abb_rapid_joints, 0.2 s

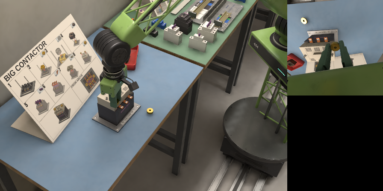R joints -13 45 79 0 56 -126, 961 209 144, 0 0 -100, 65 76 0, 24. Torso joints 629. Base. Camera 1154 1017 1024, -24 -66 -71, -94 34 1
MoveAbsJ [-13.0,44.8,79.5,0.1,55.8,-126.1], vmax, fine, tool0;
g_MoveTo 24.2;
Set_torso [629.4];
Set_base [0.0,0.0,0.0];

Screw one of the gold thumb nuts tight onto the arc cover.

MoveAbsJ [-11.4,44.7,77.9,0.0,57.6,-146.0], vmax, fine, tool0;
g_MoveTo 12.4;
Set_base [0.0,-0.1,0.0];
